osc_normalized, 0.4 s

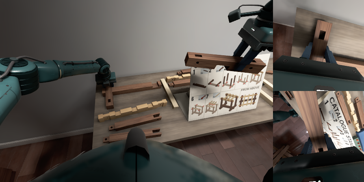R 441 -350 1126, 0 0 -100, 98 -18 0, 40. L 625 181 824, 27 5 -96, 20 -98 0, 40. Base. Head 0 48. Camera 108 0 1350, 67 0 -74, 0 -100 0

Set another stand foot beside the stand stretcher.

[0.000, 0.000, 0.000, 0.000, 0.000, 0.000, 0.47, 0.002, -0.002, -0.004, 0.004, -0.011, -0.002, 0.08, 0.000, 0.000, 0.000, 0.000, 0.000]
